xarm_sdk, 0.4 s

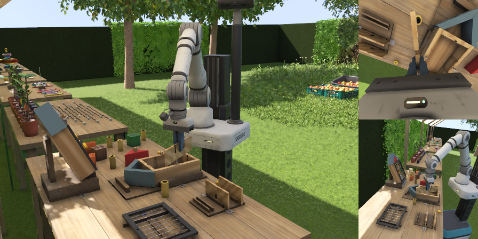R 572 199 165, -1 0 -100, 5 -100 0, 7. Base. Camera 1598 878 594, -81 -53 -25, -54 84 -2
arm.set_servo_cartesian([572.3, 198.5, 164.6, 179.9, 0.4, 3.1])
arm.set_gripper_position(55)
base.move(0.0, 0.0, 0.0)

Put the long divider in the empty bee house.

arm.set_servo_cartesian([524.3, 124.0, 171.4, 179.4, 0.3, -22.3])
arm.set_gripper_position(0)
base.move(-0.2, 0.0, 0.0)
